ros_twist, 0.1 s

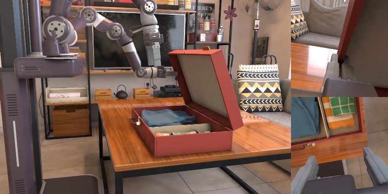R 445 -219 376, 12 0 -99, 0 -100 0, 85. L 690 204 290, 100 0 -5, 0 -100 0, 8. Base. Camera 177 -1238 423, 22 96 -18, 98 -22 0

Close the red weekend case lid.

right_twist: {linear: {x: 0.000, y: 0.000, z: 0.000}, angular: {x: 0.00, y: 0.00, z: 0.00}}
right_gripper: {position: 0.085}
left_twist: {linear: {x: -0.016, y: 0.005, z: -0.006}, angular: {x: -0.01, y: -0.08, z: 0.00}}
left_gripper: {position: 0.000}
cmd_vel: {linear: {x: 0.000, y: 0.000}, angular: {z: 0.00}}
